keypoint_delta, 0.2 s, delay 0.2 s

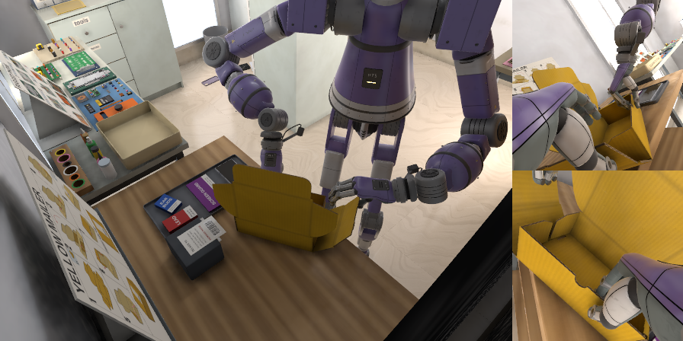R -3 832 725, 0 100 1, -18 1 -98, 0, tips 16 39 123, 21 52 126, 5 51 124, -12 47 120. L 182 771 622, -58 81 11, 81 58 -8, 62, tips 15 -7 125, 21 -84 125, 4 -84 125, -13 -85 122. Base. Camera 883, -6 71 70, 100 8 0

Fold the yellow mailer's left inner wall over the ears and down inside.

R501506501500500501500501501t499524489i498479489m499498499r501497498 L426478525519504497522521518t500496500i500500500m500500500r500500500
